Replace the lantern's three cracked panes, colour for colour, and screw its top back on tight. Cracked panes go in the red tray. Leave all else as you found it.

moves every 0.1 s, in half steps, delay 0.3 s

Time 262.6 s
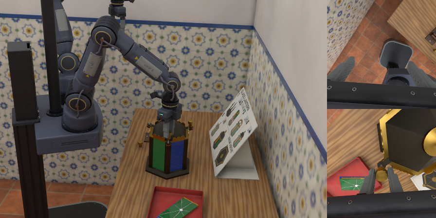C525 R512708624500600500558500582025e451601617 L442647796500600500552500414110e371596765

R497508499
R496510500498498501500
R497510499
R498510501500500500500
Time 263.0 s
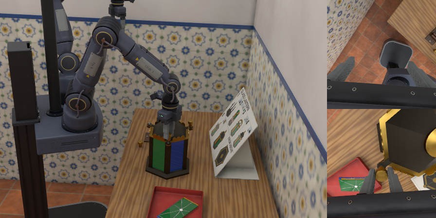C525 R512710624500600500558500582025e452601618 L442647796500600500552500414110e371596765

R497506499
R497502499
R497498499
hold
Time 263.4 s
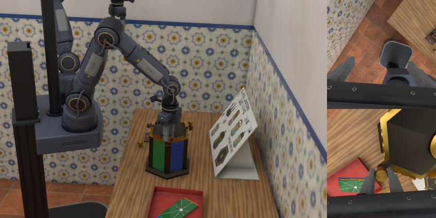C525 R512713624499600500557501582025e454602618 L442647796500600500552500414110e371596765

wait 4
R497498499500550500500
R497498499500600500500
R497498499500622500500
R497498499500624500500
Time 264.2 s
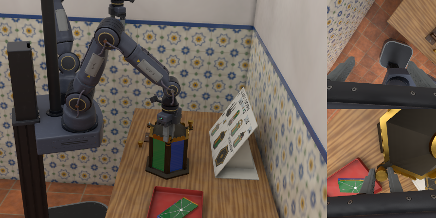C525 R512713624499600500560500580025e454602618 L442647796500600500552500414110e371596765

R497498499500622500500
R497498499500626500500
R497498499500622500500
R497498499500624500500
